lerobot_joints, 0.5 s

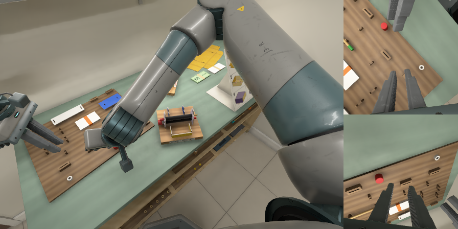R joints 105 2 -115 130 -135 59 139, 449 149 98, 38 44 -81, -21 90 39, 32. L joints 98 66 -97 128 -80 78 -34, 463 283 133, -2 -22 -98, -100 8 0, 18. Torso joints 654. Base. Camera 131 -16 576, 63 -16 -76, -24 -97 0
{"right_j1.pos": 105.4, "right_j2.pos": 2.4, "right_j3.pos": -114.9, "right_j4.pos": 129.8, "right_j5.pos": -134.7, "right_j6.pos": 59.2, "right_j7.pos": 138.8, "right_grip.pos": 25, "left_j1.pos": 98.5, "left_j2.pos": 65.9, "left_j3.pos": -97.2, "left_j4.pos": 127.5, "left_j5.pos": -80.2, "left_j6.pos": 77.6, "left_j7.pos": -33.8, "left_grip.pos": 14, "t1.pos": 654.5, "forward.pos": 0.0, "left.pos": 0.0, "turn_left.pos": 0.0}

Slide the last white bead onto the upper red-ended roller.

{"right_j1.pos": 103.8, "right_j2.pos": -13.0, "right_j3.pos": -119.0, "right_j4.pos": 121.6, "right_j5.pos": -149.1, "right_j6.pos": 55.7, "right_j7.pos": 112.3, "right_grip.pos": 25, "left_j1.pos": 98.2, "left_j2.pos": 75.6, "left_j3.pos": -97.9, "left_j4.pos": 126.2, "left_j5.pos": -79.7, "left_j6.pos": 80.1, "left_j7.pos": -44.8, "left_grip.pos": 14, "t1.pos": 654.1, "forward.pos": 0.0, "left.pos": -0.1, "turn_left.pos": 0.0}
